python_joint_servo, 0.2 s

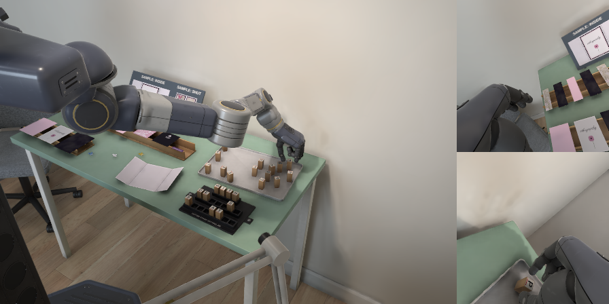R joints 53 71 -97 46 41 -68 89, 560 -562 45, -1 -1 -100, 18 -98 0, 15, tips 15 26 124, 15 68 126, 6 44 74, -10 40 66, -21 39 59. L joints 70 72 -52 111 65 -98 24, 455 329 321, 0 0 -100, -100 0 0, 96, tips 15 12 123, 21 -106 124, 4 -106 125, -13 -107 122, -28 -104 102. Torso joints 499. Base. Camera -504 -684 801, 78 25 -57, 30 -95 0
right.servo_j([0.922, 1.246, -1.685, 0.801, 0.722, -1.181, 1.557])
right.gripper.move(0.015)
right.move_thumb(0.015, 0.026, 0.124)
right.move_index(0.015, 0.068, 0.126)
right.move_middle(0.006, 0.044, 0.074)
right.move_ring(-0.010, 0.040, 0.066)
right.move_little(-0.021, 0.039, 0.059)
left.servo_j([1.228, 1.261, -0.903, 1.937, 1.143, -1.715, 0.419])
left.gripper.move(0.096)
left.move_thumb(0.015, 0.012, 0.123)
left.move_index(0.021, -0.106, 0.124)
left.move_middle(0.004, -0.106, 0.125)
left.move_ring(-0.013, -0.107, 0.122)
left.move_little(-0.028, -0.104, 0.102)
torso.move(0.499)
base.move(0.000, 0.000, 0.000)

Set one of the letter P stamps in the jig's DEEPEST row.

right.servo_j([0.909, 1.225, -1.686, 0.769, 0.710, -1.157, 1.561])
right.move_index(0.015, 0.067, 0.126)
right.move_middle(0.006, 0.044, 0.073)
right.move_ring(-0.010, 0.040, 0.065)
